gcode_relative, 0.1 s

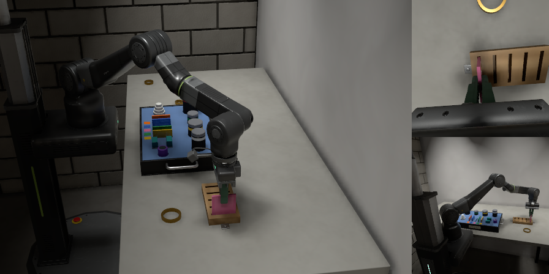R 498 -589 80, 0 0 -100, 0 100 0, 5. Base. Camera 314 -1698 903, 11 87 -49, 99 -13 -1

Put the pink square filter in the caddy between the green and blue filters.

G91 G1 X-1.3 Y5.3 Z15.9 A0.0 B0.0 C0.0 S0.0
